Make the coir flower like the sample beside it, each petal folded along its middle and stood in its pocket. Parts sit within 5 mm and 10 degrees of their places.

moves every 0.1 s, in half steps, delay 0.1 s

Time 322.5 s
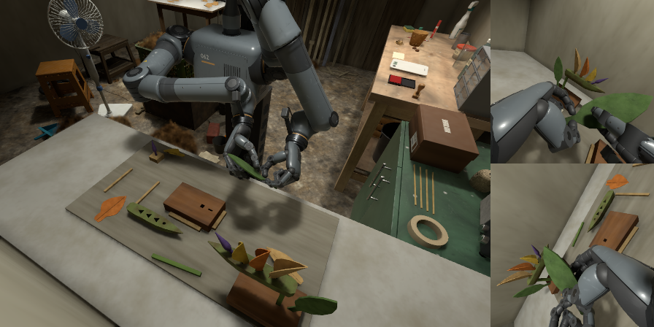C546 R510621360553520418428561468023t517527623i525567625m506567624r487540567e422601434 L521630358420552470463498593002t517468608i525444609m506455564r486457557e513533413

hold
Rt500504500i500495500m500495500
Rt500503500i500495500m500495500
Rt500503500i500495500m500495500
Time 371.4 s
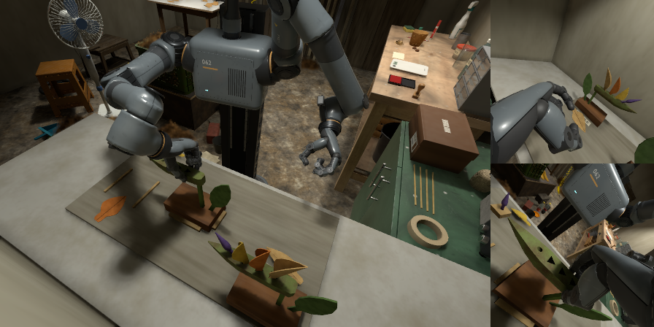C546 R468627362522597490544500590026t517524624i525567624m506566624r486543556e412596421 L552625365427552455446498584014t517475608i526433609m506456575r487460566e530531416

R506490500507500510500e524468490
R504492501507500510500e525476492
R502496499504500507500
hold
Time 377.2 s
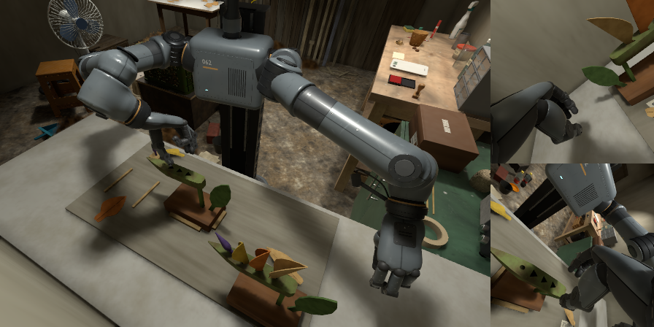C546 R463613364529591471565503576046t517516624i526578625m506578624r487540567e395588431 L574626295512599489533507594020t517471624i525435625m506435624r487460566e526572389

Le487558494
Le492564494
Le497570497
Le503566495
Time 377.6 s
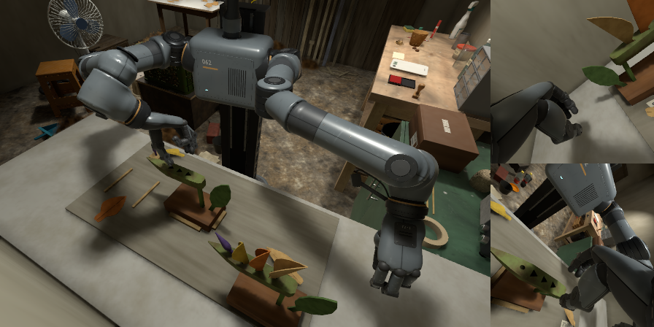C546 R463613364529591471565503576046t517516624i526578625m506578624r487540567e395588431 L574626295512599489533507594020t517471624i525435625m506435624r487460566e524584387

Le508566499
Le515566501
Le525582500
L496504501e527572504
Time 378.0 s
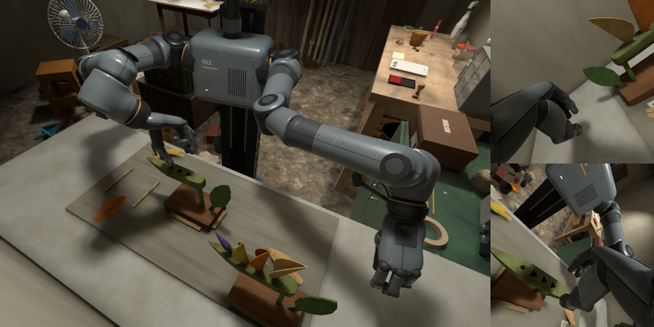C546 R463613364529591471565503576046t517516624i526578625m506578624r487540567e395588431 L575626295512599488532507594020t517471624i525435625m506435624r487460566e526598386

Le535562503
Le540558506
Le545554509
Le550550511
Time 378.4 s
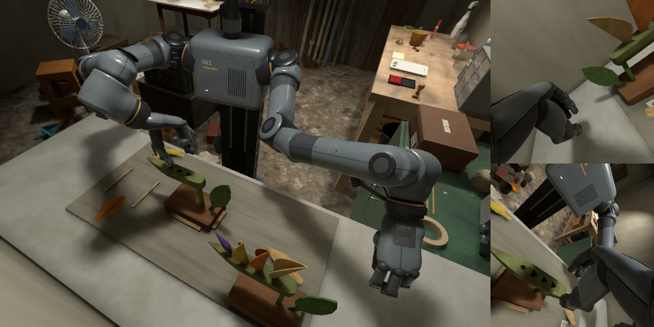C546 R463613364529591471565503576046t517516624i526578625m506578624r487540567e395588431 L574626295512599489533507594020t517471624i525435625m506435624r487460566e533612387

Le554546512
L500502500e559542514
Le564536517
Le569528518
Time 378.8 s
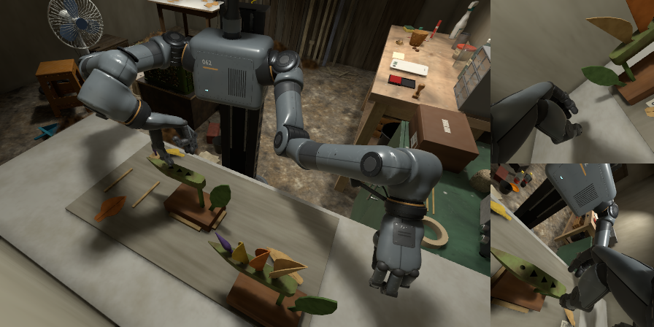C546 R463613364529591471565503576046t517516624i526578625m506578624r487540567e395588431 L574626295512599488533507594020t517471624i525435625m506435624r487460566e544622390

Le571520519
L502500499e560512516
Le530504509
R498500501 L500500500
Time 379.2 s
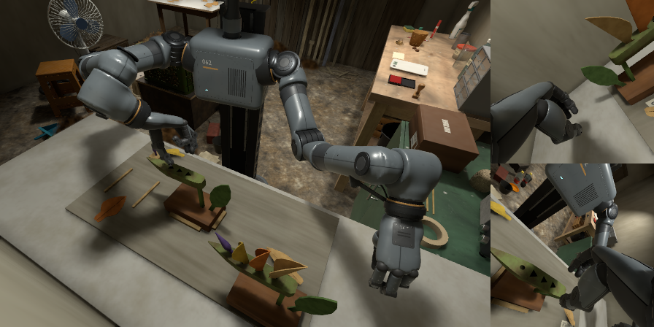C546 R463613364529591471565503576046t517516624i526578625m506578624r487540567e395588431 L574626295512599489533507594020t517471624i525435625m506435624r487460566e559627394

hold
hold
L502496499500500487500
L505496496500498475500
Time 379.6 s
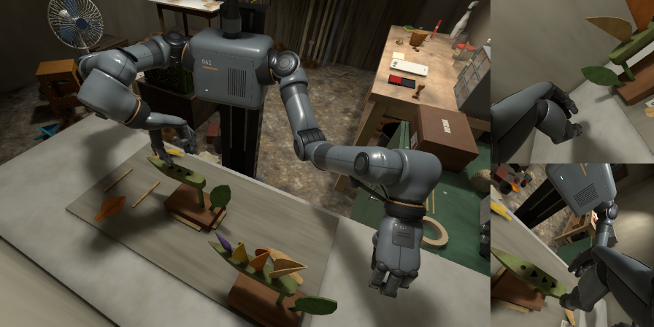C546 R463613364529591471565503576046t517516624i526578625m506578624r487540567e395588431 L574626295512599488533507594020t517471624i525435625m506435624r487460566e560627394

L504496494500498462500
L504496494501498451500
L506496494501502445500
L507498496501508443500
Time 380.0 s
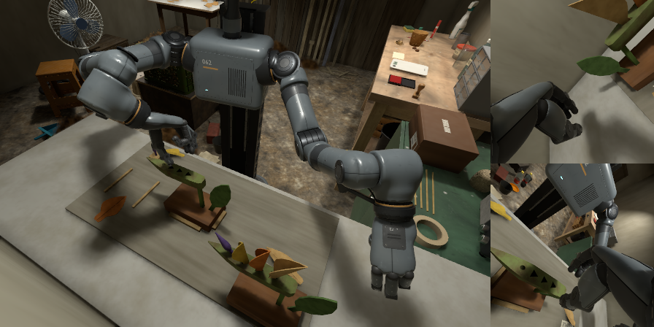C546 R463613364529591471565503576046t517516624i526578625m506578624r487540567e395588431 L576625294538592489532498595020t517471624i525435625m506435624r487460566e560627395

L505500496499516446500
L506500498499520446500
L506500498497524446500
L504504499498528448500
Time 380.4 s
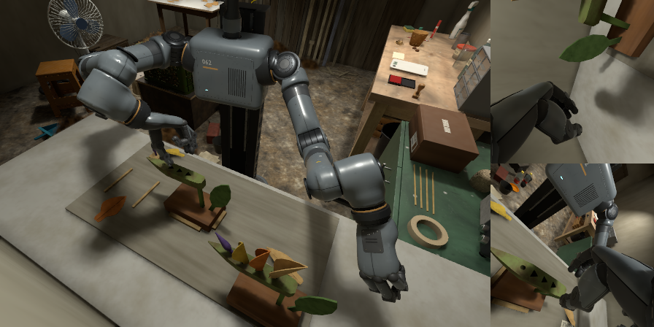C546 R463613364529591471565503576046t517516624i526578625m506578624r487540567e395588431 L578624293571568483538483591020t517471624i525435625m506435624r487460566e563630397

L503506501497530453500
L501506504497534453500
L503506503498536454500
L501508504497538457500
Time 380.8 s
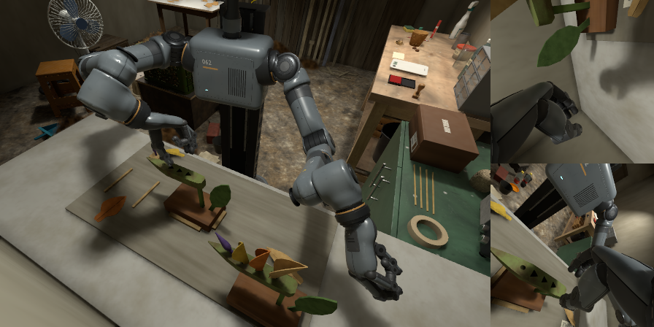C546 R463613364529591471565503576046t517516624i526578625m506578624r487540567e395588431 L579624292585537463549469582020t517471624i525435625m506435624r487460566e571635404

L499508504495538458500
L500508506495540458500
L500508506497542459500
L500508506498542461500
